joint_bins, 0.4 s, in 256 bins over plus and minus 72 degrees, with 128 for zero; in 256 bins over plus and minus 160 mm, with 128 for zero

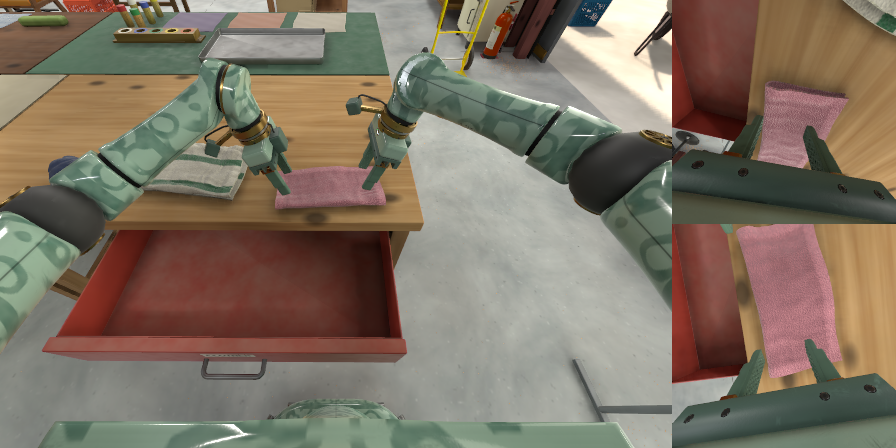R joints 89 20 -81 67 119 -91 -23, 603 -67 875, -1 33 -95, 100 6 1, 57. L joints 75 24 -58 76 -141 109 -79, 589 114 873, 1 -30 -95, 100 6 -1, 56. Torso joints 263. Base. Head 0 54. Camera 171 0 1287, 58 0 -81, 0 -100 0

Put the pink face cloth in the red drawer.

120 126 129 121 121 135 119 131 122 125 127 122 127 118 128 131 128 128 128 128 128 128
